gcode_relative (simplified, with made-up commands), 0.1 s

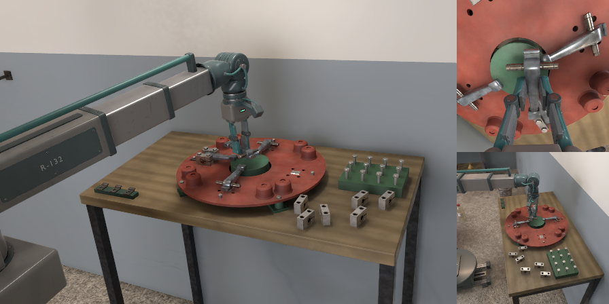R 734 -233 925, -3 -4 -100, -90 43 1, 19. Camera -374 -805 1468, 80 44 -41, 44 -89 -9

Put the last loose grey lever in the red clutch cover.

G91 G1 X4.8 Y-24.3 Z-0.9 A0.9 B0.2 C5.1 S9.3
